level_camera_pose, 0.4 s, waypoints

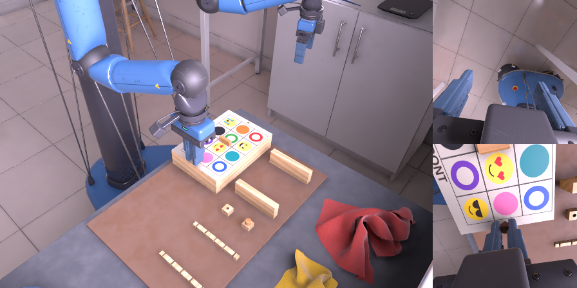R -52 650 639, 0 100 0, 74 0 -67, 12. L 286 635 1106, 0 100 0, -43 0 -90, 94. Base. Camera 1490, 0 69 72, 100 0 0
R487663410500600500574500433012 L572659527500600500457500410094 B500500500

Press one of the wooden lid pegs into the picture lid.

R487664410500600500574500433000
